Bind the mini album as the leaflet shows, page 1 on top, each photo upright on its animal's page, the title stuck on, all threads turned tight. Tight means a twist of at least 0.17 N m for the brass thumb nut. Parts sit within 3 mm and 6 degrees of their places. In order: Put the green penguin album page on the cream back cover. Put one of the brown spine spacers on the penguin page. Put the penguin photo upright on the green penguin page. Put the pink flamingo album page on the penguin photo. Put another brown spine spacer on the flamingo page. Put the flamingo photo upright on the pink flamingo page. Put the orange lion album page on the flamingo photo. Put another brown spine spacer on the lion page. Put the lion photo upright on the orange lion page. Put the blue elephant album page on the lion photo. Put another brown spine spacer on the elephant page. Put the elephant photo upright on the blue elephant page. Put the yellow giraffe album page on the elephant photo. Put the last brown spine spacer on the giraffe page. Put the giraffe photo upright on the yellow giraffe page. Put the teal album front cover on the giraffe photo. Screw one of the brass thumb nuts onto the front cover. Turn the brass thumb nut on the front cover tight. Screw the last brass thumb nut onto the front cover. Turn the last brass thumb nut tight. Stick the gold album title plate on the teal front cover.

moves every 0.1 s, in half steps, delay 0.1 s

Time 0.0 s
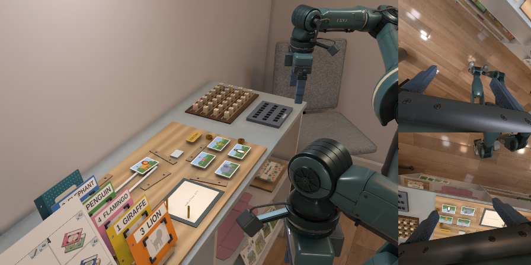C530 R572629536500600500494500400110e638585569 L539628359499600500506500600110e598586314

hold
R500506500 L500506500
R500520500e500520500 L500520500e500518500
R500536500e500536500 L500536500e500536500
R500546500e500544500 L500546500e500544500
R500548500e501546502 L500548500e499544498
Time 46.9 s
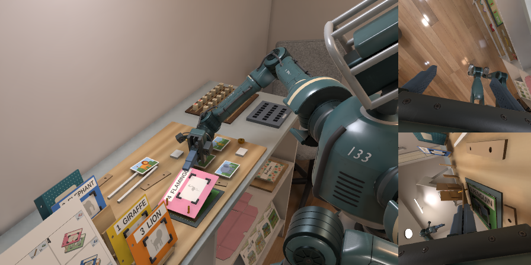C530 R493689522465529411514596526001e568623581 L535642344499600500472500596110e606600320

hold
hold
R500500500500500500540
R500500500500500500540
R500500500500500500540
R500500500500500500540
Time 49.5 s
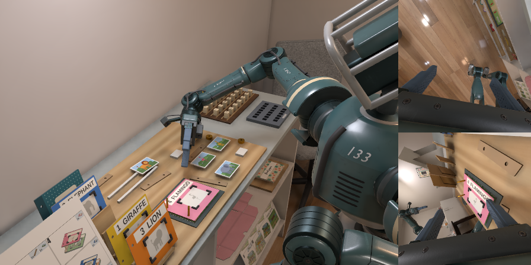C530 R492682528496545411492589545086e561623580 L535643344499600500472500596110e606600320

R469522500540452518460
R468522503545458521460
R468518505549462522460
R469516506552468525460
R465514507553470527468
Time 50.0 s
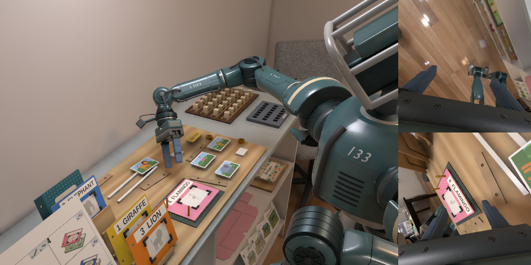C530 R483688529519577440453561564066e545628574 L535642344499600500472500596110e606600320

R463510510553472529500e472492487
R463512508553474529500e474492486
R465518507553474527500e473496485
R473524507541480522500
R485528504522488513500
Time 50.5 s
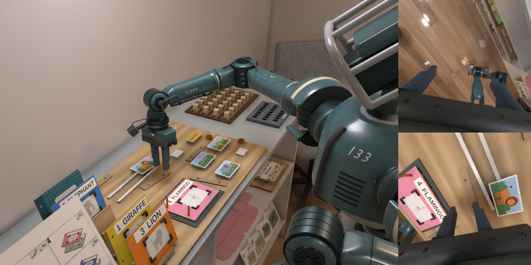C530 R473692531505599490426511566034e537627570 L535643344499600500472500596110e606600320

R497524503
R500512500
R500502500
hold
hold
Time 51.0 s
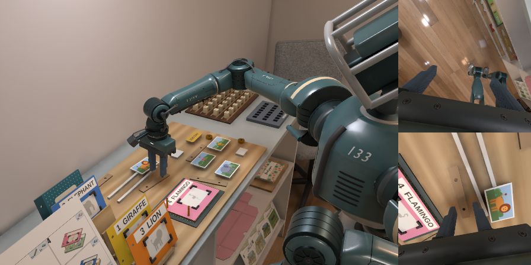C530 R471697531500600500422500562034e535628569 L535642344499600500472500596110e606600320

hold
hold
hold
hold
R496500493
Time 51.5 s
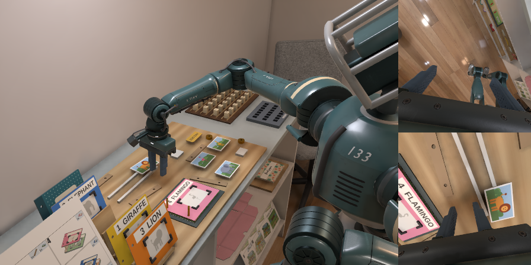C530 R471697531500600500422500562034e535628569 L535642344499600500472500596110e606600320

R493500481
R489500466500502500500
R484500455
R481500451
R480500449
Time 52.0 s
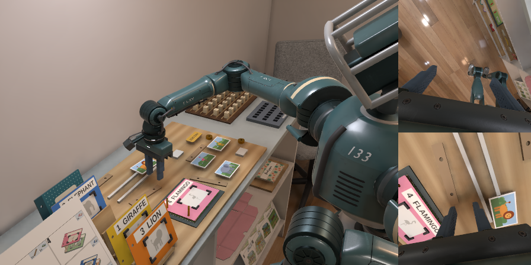C530 R469697524500600500422500563034e531629565 L535642344499600500472500596110e606600320

R483500451500502500500
R483500453
R486500464
R491500475
R495500489
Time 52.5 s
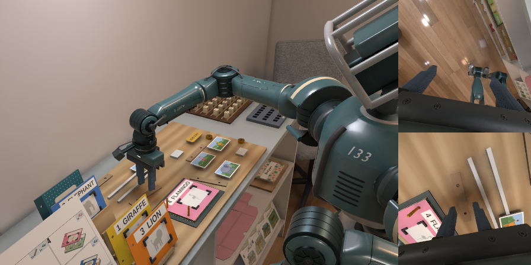C530 R464697512500600500423500564034e522630558 L535643344499600500472500596110e606600320

hold
hold
hold
R502508499
R501516498
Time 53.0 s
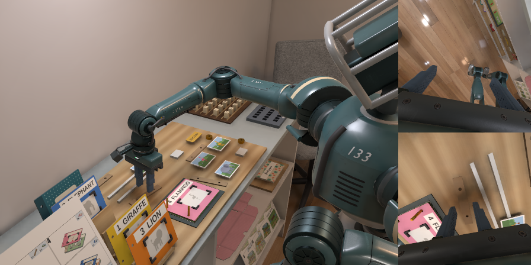C530 R463697510500600500423500564034e522630557 L535642344499600500472500596110e606600320

R501522498
R501524498
R500522500
R500518500
R500510500
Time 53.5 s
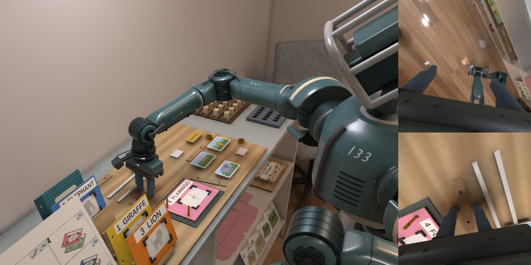C530 R464703510500600500423500564034e521632556 L535642344499600500472500596110e606600320

hold
hold
R500500500500500500466
hold
hold
hold
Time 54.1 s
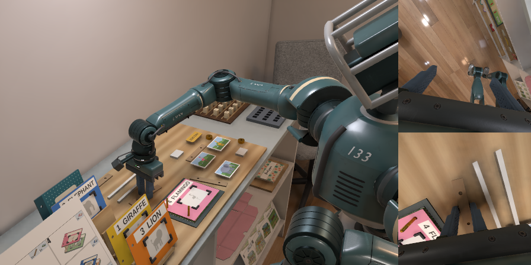C530 R464703510500600500423500564020e521633556 L535642344499600500472500596110e606600320

hold
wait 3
R500488500
R500470500
R503446497500506500500
R511430493500516500500
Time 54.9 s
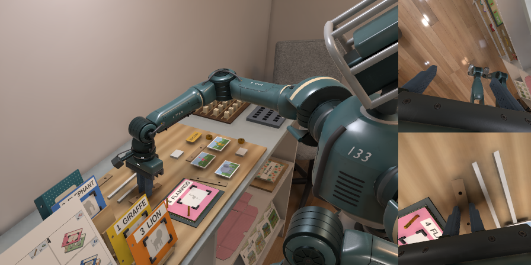C530 R464700510500600500423500564019e521632557 L535642344499600500472500596110e606600320

R522440482500536500500e504474507
R535462470502554499500
R541482466502562499500
R543494466499566498500
R543498466498566499500
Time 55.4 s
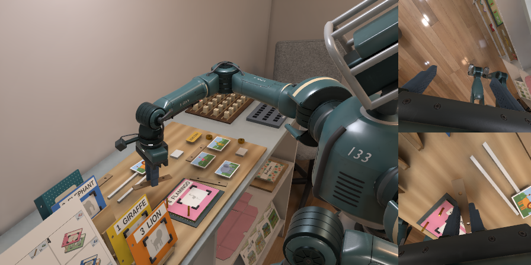C530 R471687504499600501453499588019e523627558 L535643344499600500472500596110e606600320

R542498464500566500500
R542498464500566500500
R543500466499566498500
R543502466499566498500
R539504467500562500500
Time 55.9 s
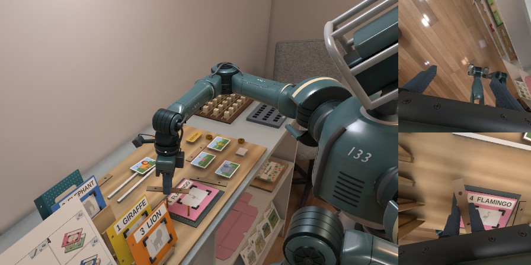C530 R483687494500600500514500599019e522628558 L535642344499600500472500596110e606600320

R527512476500544500500
R513520488499522498500
R505516497
hold
hold
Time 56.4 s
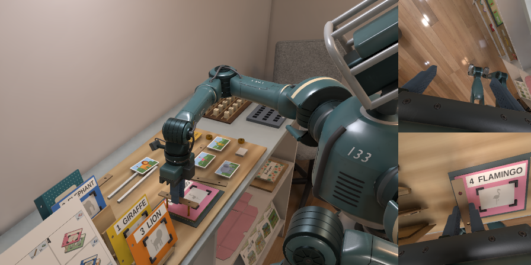C530 R489690489500600500546500589019e521629556 L535642344499600500472500596110e606600320

hold
hold
R498504501
R498508501
R500510500e501496502
R500508500
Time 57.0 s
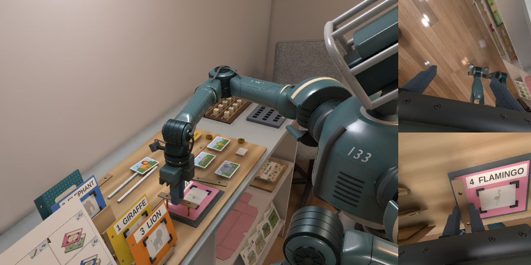C530 R489691489501600500546499589019e521630556 L535642344499600500472500596110e606600320

R500508500
R501510502
R500510500
R500510500
R500508500
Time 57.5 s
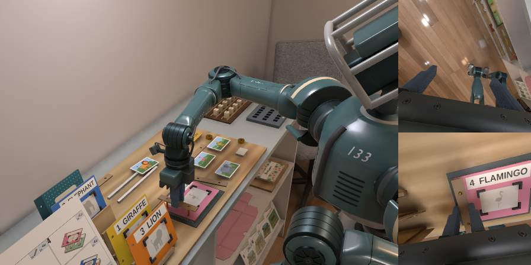C530 R489694489501600500546499589019e521630556 L535643344499600500472500596110e606600320

R500504500
R499502498
hold
hold
R502500499
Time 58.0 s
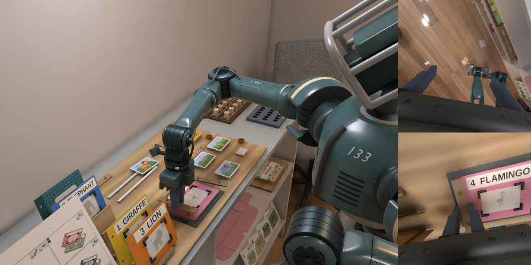C530 R489695489501600500546499589019e521630556 L535643344499600500472500596110e606600320

R502500501
R502502501
R500504500
R500508500
R500510500
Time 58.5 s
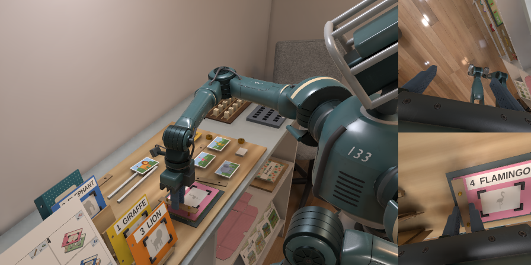C530 R489696489500600500546500589019e521630556 L535642344499600500472500596110e606600320

R500510500
R500510500
R500510500
R500510500
R500510500
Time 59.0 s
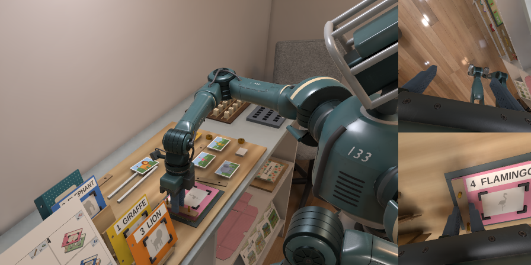C530 R489698489501600500546499589019e521631556 L535642344499600500472500596110e606600320

R500510500
R500510500
R500508500
R500506500
hold
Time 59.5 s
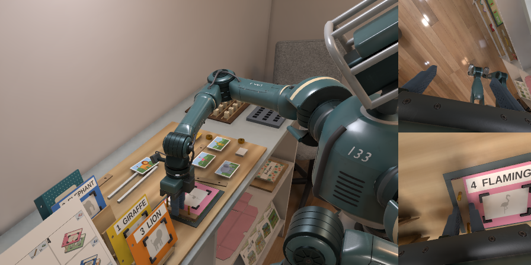C530 R489701489500600501546499589019e521632556 L535642344499600500472500596110e606600320

hold
R500500500500500500500
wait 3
R500500500500500500511
hold
hold
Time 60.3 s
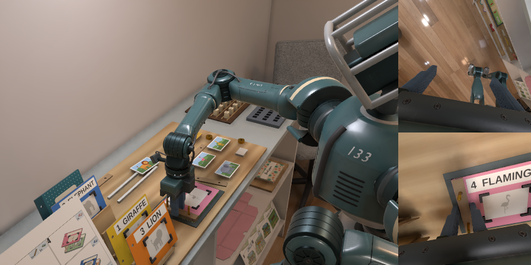C530 R489701489500600501546499589027e521632556 L535642344499600500472500596110e606600320

hold
R500496500
R500486500
R499466504500498500539
R501442512499492498500
R508438531500480500500
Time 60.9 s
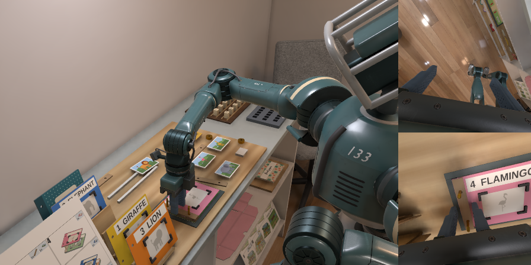C530 R489697489500600501546499589031e521631556 L535643344499600500472500596110e606600320

R520466565500458500500
R526490590500440500500
R527500600500432500500
R527502600500432500500
R527502600500434500500
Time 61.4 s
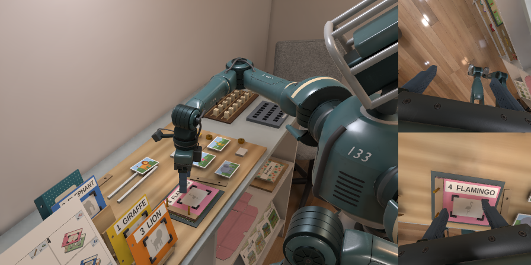C530 R494688508500600500504500600069e537627570 L535642344499600500472500596110e606600320

R527500600500432500500
R527500600500432500500
R527500598502432499500
R529500598502432499500e579494518
R526504597500436500500
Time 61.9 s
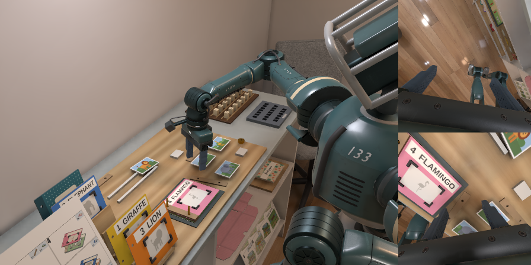C530 R502689536500600500443500582069e562623580 L535642344499600500472500596110e606600320

R524512589500440500500
R519520569502452499500
R510526539502474499500
R504524514500490500500
R501514502
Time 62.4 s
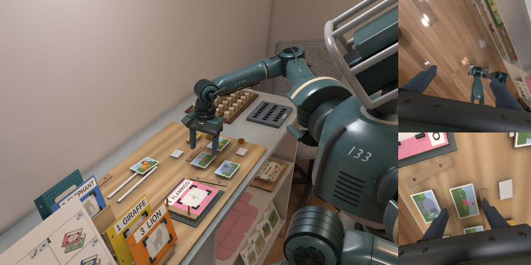C530 R507693556500600500412500548069e577622582 L535642344499600500472500596110e606600320

hold
hold
R500508500
R500516500
R500522500
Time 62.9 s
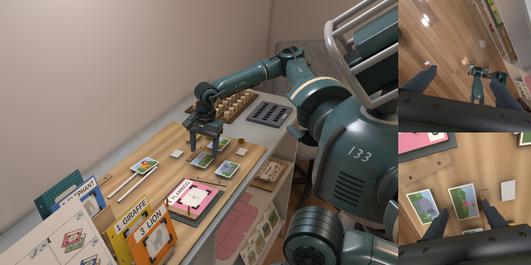C530 R508695557500600500412500547069e576622582 L535642344499600500472500596110e606600320

R498524501
R498522501
R500518500
R502510499
hold
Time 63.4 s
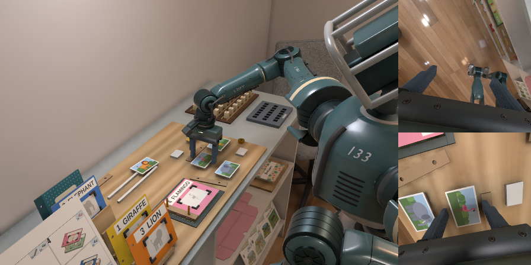C530 R507701557500600500412500547069e574622581 L535642344499600500472500596110e606600320

hold
R500500500500500500460
R500500500500500500460
R500500500500500500460
R500500500500500500460
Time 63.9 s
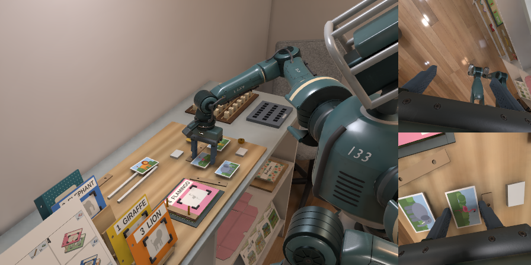C530 R507702557500600500412500547055e574621581 L535642344499600500472500596110e606600320

R500500500500500500490
R500500500500500500490
R500500500500500500490
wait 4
R500488500
R499476496
R497468480e500508500
R493466458
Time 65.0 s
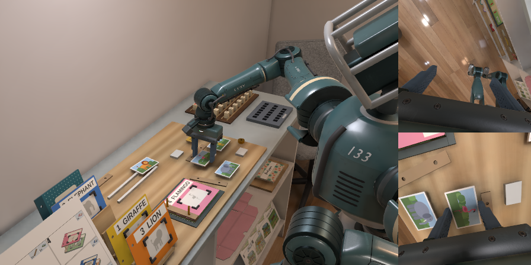C530 R507699556500600500412500547054e575621581 L535642344499600500472500596110e606600320

R488476425
R487492398
R486500388
R484502386
R484500386
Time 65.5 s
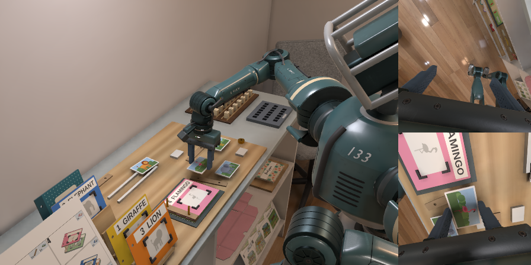C530 R504694535500600500412500547054e562624580 L535642344499600500472500596110e606600320

R485502390
R487508406
R491514430e435506468
R495518460
R498518484
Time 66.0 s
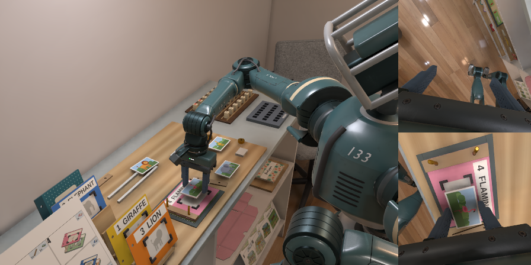C530 R501696508500600501412500547054e539628571 L535642344499600500472500596110e606600320

R499514498
hold
hold
R502500499499498498500
hold
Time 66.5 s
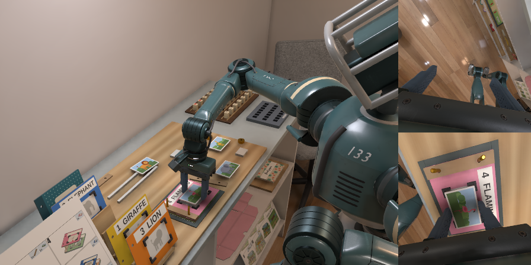C530 R500698506500600500412500547054e537628570 L535642344499600500472500596110e606600320

R500500500500500500500
hold
hold
R500502500501500502500
R500506500
R500508500502500501500
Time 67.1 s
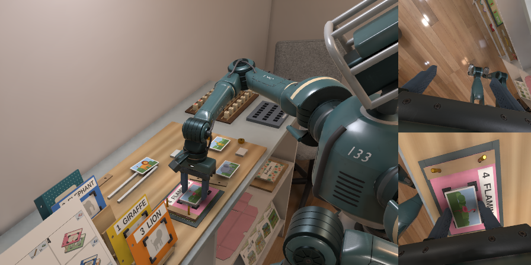C530 R500699506499600500411499546054e537628570 L535642344499600500472500596110e606600320

R500506500
R500504500501502502500
R500504500
R500504500
R500504500
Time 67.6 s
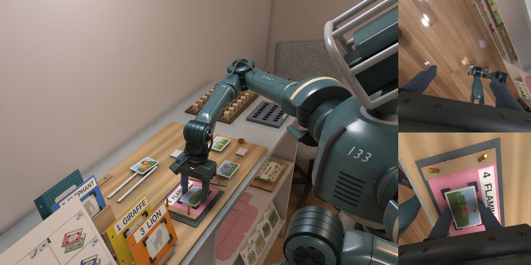C530 R500700506498600501412498547054e537629569 L535642344499600500472500596110e606600320

hold
hold
R500502500500500500512
hold
hold
hold
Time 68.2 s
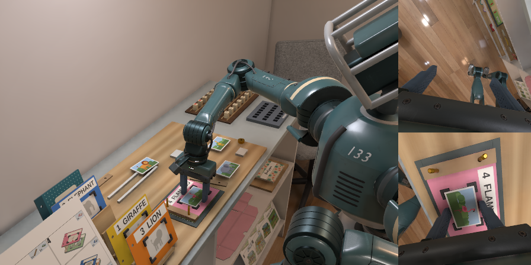C530 R500700506498600501412498547063e536629569 L535642344499600500472500596110e606600320

R502496499
R502484499
R497460497496500501464
R496436493490500503500
R493434483475504507500
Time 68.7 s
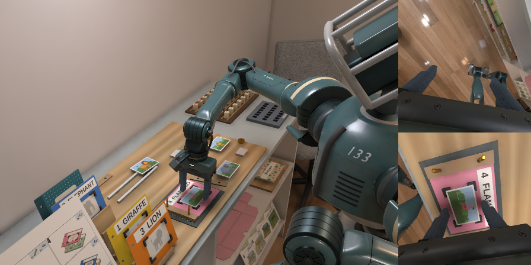C530 R500696505498600500412498547065e537628570 L535643344499600500472500596110e606600320

R487450468456508512500
R483462459442510516500
R482468455436510517500
R482468455436510517500
R482468457436510517500
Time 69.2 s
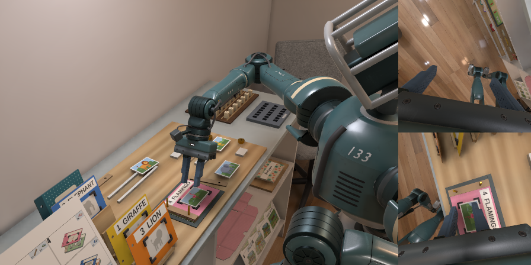C530 R497683496485590459415510551030e552625577 L535642344499600500472500596110e606600320

R483468459436510517500
R482466463438512517500
R481470470446510515500
R484480478461508510500
R488488478471506508500
